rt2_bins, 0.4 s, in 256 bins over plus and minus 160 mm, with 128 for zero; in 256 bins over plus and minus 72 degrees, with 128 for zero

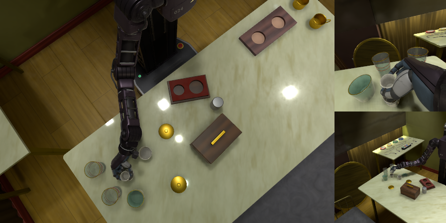R 441 -562 85, 74 -25 -62, -32 -95 -1, 22, tips 12 14 104, 14 60 105, 5 38 53, -8 36 47, -18 35 42. Base. Camera 485 -356 1043, -15 11 -98, 62 79 -1

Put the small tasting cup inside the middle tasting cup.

0 129 130 107 129 129 128 235 129 128 128 127 128 128 128 128 128 128 128 128 128 128 128 128 128 128
